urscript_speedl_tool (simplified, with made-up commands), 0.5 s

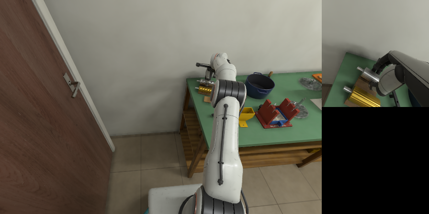R 350 720 899, 0 100 0, 30 0 95, 32, tips 22 40 176, 34 94 178, 9 94 177, -14 59 81, -31 59 73. Base. Head -5 48. Camera 767, 0 74 67, 100 0 0

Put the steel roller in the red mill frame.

speedl(in_tool([-0.070, -0.029, -0.146, 0.00, 0.00, -0.06]), a=5)
rq_move(221)
set_thumb([0.000, 0.000, 0.000])
set_index([0.000, 0.000, 0.000])
set_middle([0.000, 0.000, 0.000])
set_ring([0.000, 0.003, -0.001])
set_little([0.000, 0.000, 0.000])
set_base([0.000, 0.000, 0.000])
set_head([0.00, 0.00])
